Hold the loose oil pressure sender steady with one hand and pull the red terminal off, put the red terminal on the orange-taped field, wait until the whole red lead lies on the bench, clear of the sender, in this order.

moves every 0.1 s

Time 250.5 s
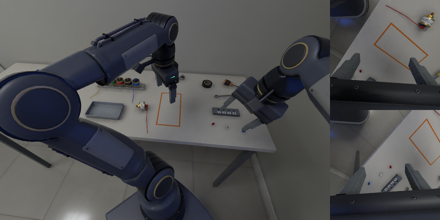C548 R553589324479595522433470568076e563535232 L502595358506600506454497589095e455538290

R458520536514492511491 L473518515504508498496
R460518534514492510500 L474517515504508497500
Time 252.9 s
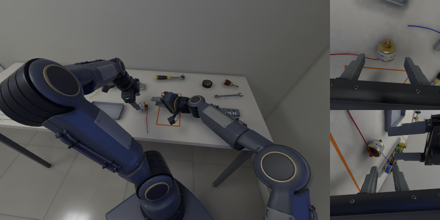C549 R489626377422539550453412496028e569581281 L469631381524595519490483598076e451541298

R500499498
hold
hold
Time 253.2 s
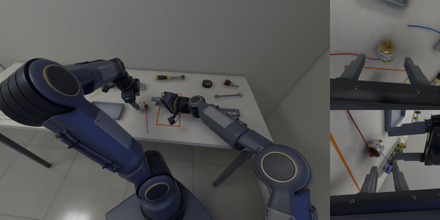C549 R489626377422539550453412496028e569581280 L469631381524595519490483598076e451541298

R500499499 L502509502500501500495
R500499500 L505519504500501500492
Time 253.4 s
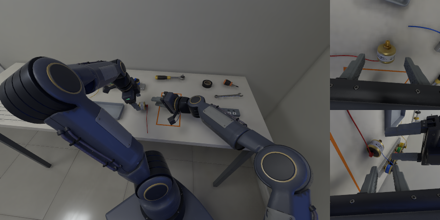C548 R489626377422539550453412496028e569581281 L469634382525595519490483598076e451541300

L507523505
R499500500 L506522505500500501490
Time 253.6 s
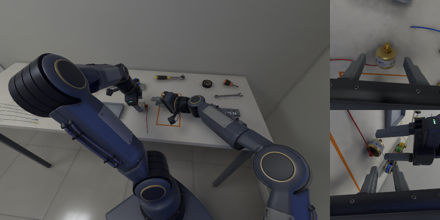C549 R489626377422539550453412496028e568581281 L471638383525595519490483598073e451542304

R499499500 L504517504
R500499500 L503512503501500500500
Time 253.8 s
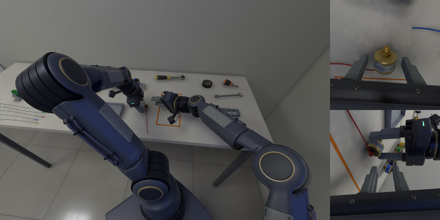C549 R489626378422539550453412496028e568581281 L472643384524595519491483598066e451543307

L501506501
R500500499
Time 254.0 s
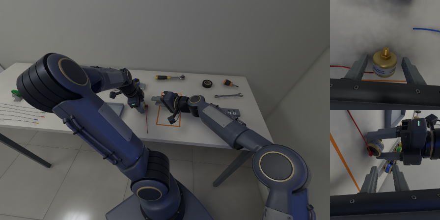C549 R489626378422539550453412496028e568582281 L472644384524595519491482598066e450544309

hold
L500498498500500500460
L500499498500500500460
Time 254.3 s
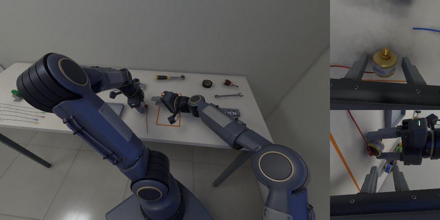C549 R489626378422539550453412496028e568582281 L472644384524595519491482598066e450544308

L500499499500500500460
hold
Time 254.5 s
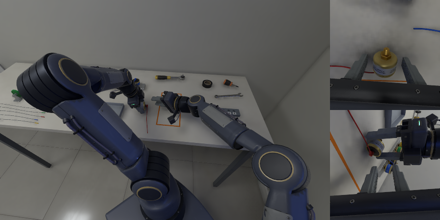C549 R489626378422539550453412496028e568582281 L472644384524595519491483598066e450544309

hold
L499499498500500500460
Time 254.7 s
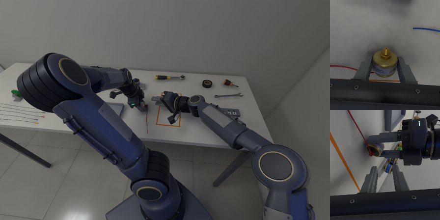C549 R489626378422539550453412496028e568582281 L472644384524595519491483598045e450544309

L499499498500500500490
L500499498500500500490
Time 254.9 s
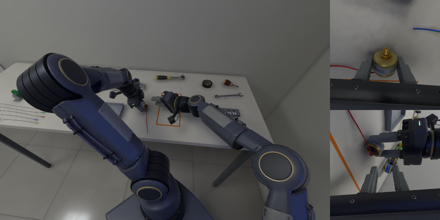C549 R489626378422539550453412496028e568582281 L472644384524595519491483598044e450544309

R499499499 L500498499500500499490
R497501500 L501495499501500493500
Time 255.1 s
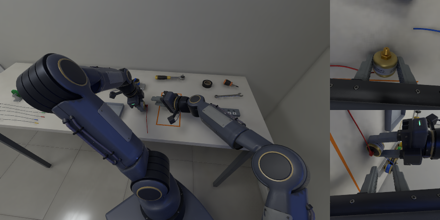C549 R489626378422539550453412496028e568582281 L472644384525595519491483598044e449544309

R494504501 L501492499502500487500
R492505502 L500492498502500484500
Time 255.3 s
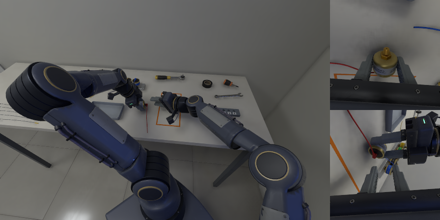C549 R488627379422539550453412496028e567583282 L472643384533592520489483598044e444547306

R492505502 L501493499502500484500
R493505502 L501493499502500484500
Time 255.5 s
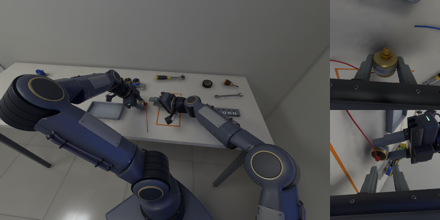C549 R486629379422539550453412496028e565584282 L473641384544587521487483598044e437552304

R494505503 L501494498501500484500
R494504502 L500495499501500484500
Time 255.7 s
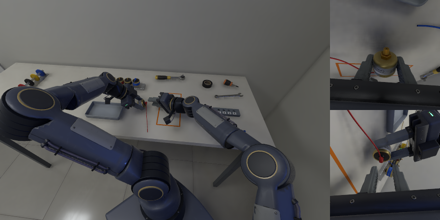C549 R485630380422539550453412496028e564585283 L473640384555581522485484597044e431558301

R494504501 L501495500502500485500
L501496499501500491500
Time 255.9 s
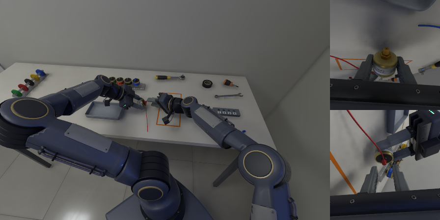C549 R483631381422539550453412496028e563587284 L473639384564573523483484597044e425564300

hold
R501499499
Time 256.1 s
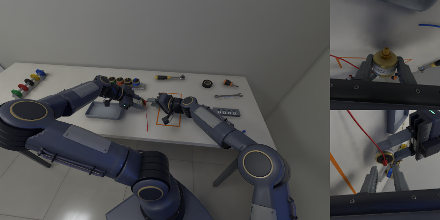C549 R483631381422539550453412496028e562587284 L473639384566572523482485597044e424565299

hold
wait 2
L500499498
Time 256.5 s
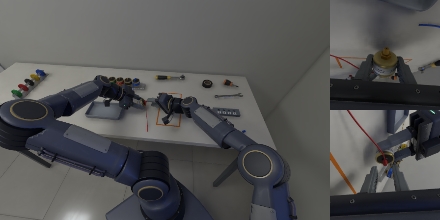C549 R483631381422539550453412496028e562587284 L473639384566572523482485597044e425565299

L500498497
hold
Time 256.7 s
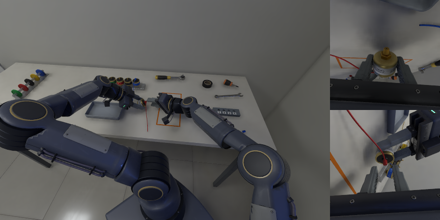C549 R483631381422539550453412496028e562587284 L473639384566572523482485597044e425565299

hold
R500499499
hold
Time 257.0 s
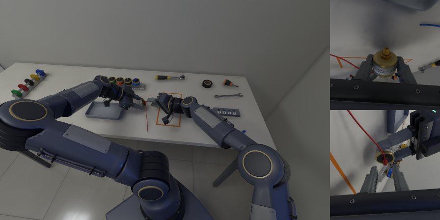C549 R483631381422539550453412496028e562587284 L473639384566572523482485597044e425565299

R497500500500501500500
R491502502501501500500
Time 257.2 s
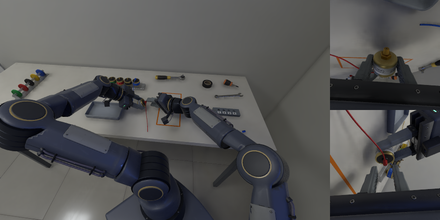C549 R482631381423539550453412496028e562587284 L473639384566572523482485597044e425565299

R488504504
R489504505
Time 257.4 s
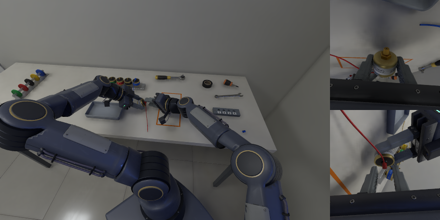C549 R479633383423539551453412495028e559589285 L473639384565572523482485597044e425565299

R492503504 L500499499
R494502503
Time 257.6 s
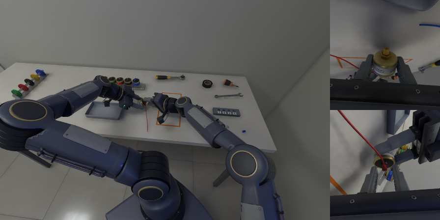C549 R477634384423539551453412495028e557590286 L473639384565572523482485597044e425565299

R496501501
R498500500
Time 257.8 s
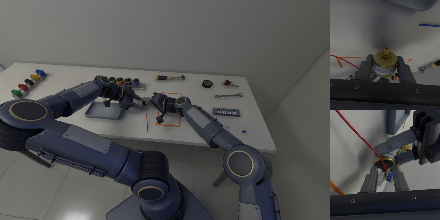C549 R477634384423539551453412495028e556591286 L473639384566572523482485597044e425565299

hold
hold
R500499499500500500472
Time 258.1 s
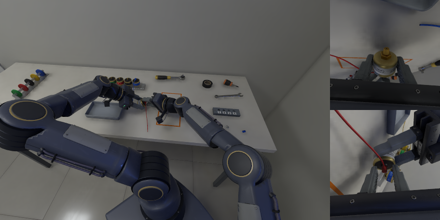C549 R477634384423539551453412495028e555591286 L473639384566572523482485597044e425565299

hold
hold
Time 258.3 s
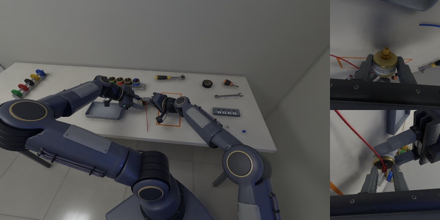C549 R477634384423539551453412495026e555591286 L473639384566572523482485597044e425565299

hold
hold
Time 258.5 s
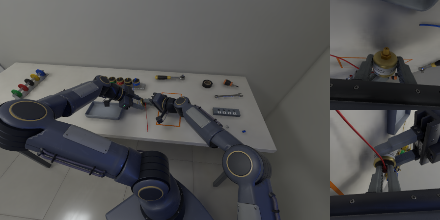C549 R477634384423539551453412495009e555591286 L473639384566572523482485597044e425565299

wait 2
R502498499
R504497499
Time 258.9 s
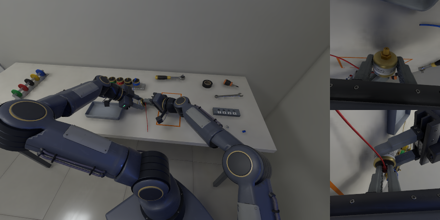C549 R477634384423539551453412495009e555591286 L473639384566572523482485597044e425565299

R506496499
R508494500
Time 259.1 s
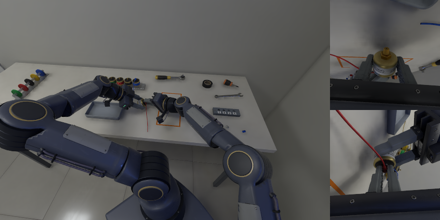C549 R477634384423539550453412495009e555591286 L473639384566572523483485597044e425565299

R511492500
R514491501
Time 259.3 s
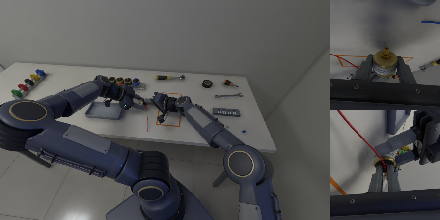C549 R478633384423539550453412496009e556591286 L474638384567571522483485597044e424565299

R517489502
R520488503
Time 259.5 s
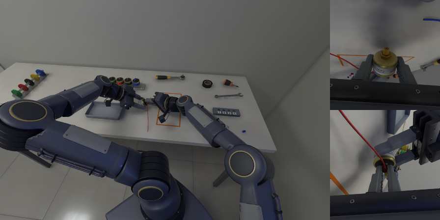C549 R479633384422539549453412496009e557590286 L475638384567571522484485598044e424566299

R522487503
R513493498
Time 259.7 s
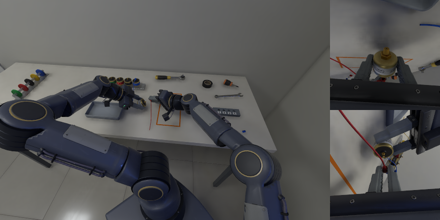C549 R484630385423538551453412495009e560589285 L473639384566572523482485597044e425565299

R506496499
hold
